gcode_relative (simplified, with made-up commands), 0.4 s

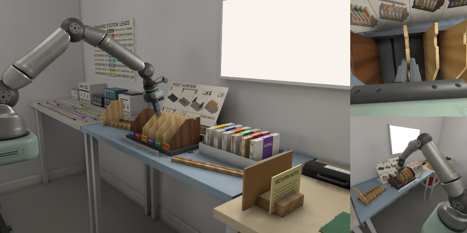R 699 -94 939, 29 1 -96, 3 -100 0, 5. Base. Camera -130 -1314 1238, 60 78 -21, 79 -61 0

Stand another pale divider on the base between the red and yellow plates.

G91 G1 X-0.6 Y0.4 Z0.2 A-0.3 B0.1 C0.3 S20.0
